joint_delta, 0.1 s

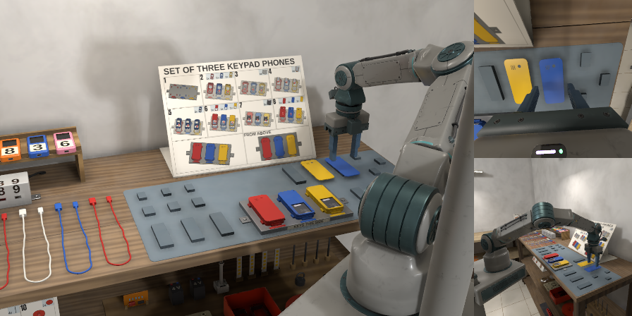R joints -94 -64 -118 83 -58 69 11, 429 -470 47, 0 0 -100, -45 -89 1, 57. Torso joints 531. Base. Camera -242 778 716, 58 -68 -44, -76 -65 2

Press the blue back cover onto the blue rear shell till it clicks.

R500497499500497498496500 B500500500
